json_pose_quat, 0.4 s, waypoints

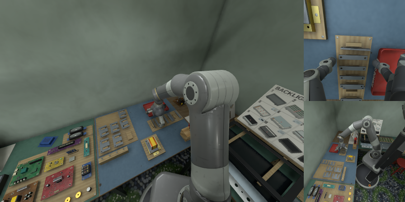R 531 230 52, 1 2 -100, 80 59 2, 103, tips 0 -65 176, 30 122 159, 0 62 178, -30 122 159. Base. Camera 22 173 735, 72 14 -68, 20 -98 0
{"arm": {"position": [0.531, 0.230, 0.052], "rotation": [0.003, 0.450, 0.893, 0.011], "gripper": 0.103, "thumb": [0.000, -0.065, 0.176], "index": [0.030, 0.122, 0.159], "middle": [0.000, 0.062, 0.178], "ring": [-0.030, 0.122, 0.159]}, "base": [0.000, 0.000, 0.000]}

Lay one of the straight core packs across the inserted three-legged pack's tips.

{"arm": {"position": [0.530, 0.230, 0.023], "rotation": [0.007, 0.451, 0.893, 0.010], "gripper": 0.104, "index": [0.030, 0.125, 0.156], "ring": [-0.030, 0.125, 0.156]}}
